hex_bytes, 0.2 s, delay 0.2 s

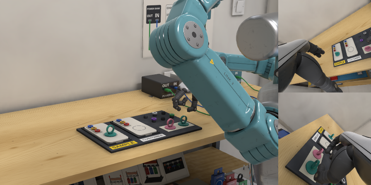R 156 471 1399, -22 96 -15, -78 -26 -56, 20, tips 16 23 106, 17 71 108, 6 43 74. L 129 206 1152, 0 100 0, 86 0 -52, 96, tips 15 12 123, 21 -106 124, 4 -106 125. Base. Camera 1373, 0 28 96, 100 -2 0

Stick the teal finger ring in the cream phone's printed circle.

7F67D38AC800800800CB1800800800800800800800800800800800800800800800000800800800800800800800800800800800800
